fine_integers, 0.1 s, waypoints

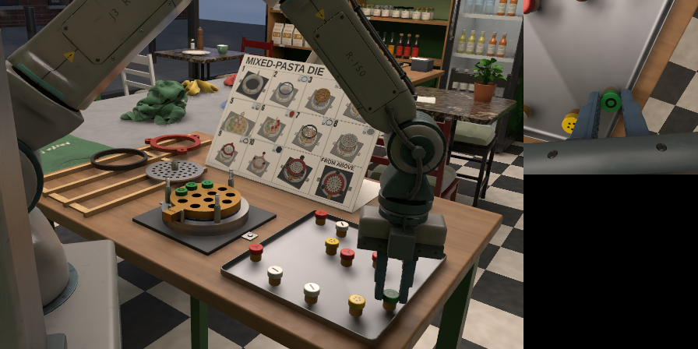R -11 -505 31, 0 0 -100, -49 -87 0, 22. Base. Camera -528 -142 437, 89 -28 -36, -29 -96 3
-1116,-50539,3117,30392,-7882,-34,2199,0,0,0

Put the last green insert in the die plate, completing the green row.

-417,-50000,4851,30389,-7888,-35,15,104,0,3
